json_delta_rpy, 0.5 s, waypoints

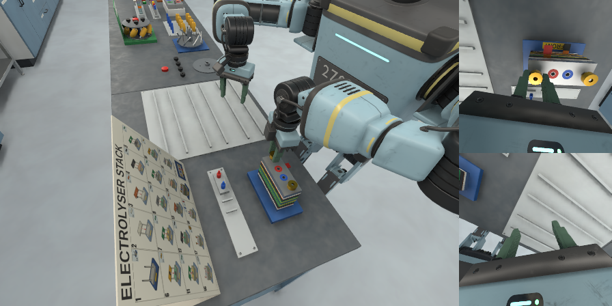R 381 -198 183, 1 1 -100, 60 -80 0, 65. L 376 53 139, 0 0 -100, 31 95 0, 25. Base. Camera 713 333 619, -35 -54 -76, -88 48 6

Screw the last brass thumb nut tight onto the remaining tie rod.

{"right": {"position": {"x": 0.6, "y": 0.2, "z": 0.3}}, "left": {"position": {"x": 0.9, "y": 0.1, "z": -0.9}, "rotation": {"roll": 0.4, "pitch": -0.4, "yaw": -44.9}, "grip": 0.32}, "base": {"forward": 0.0, "left": -0.2, "turn_left": 0.0}}
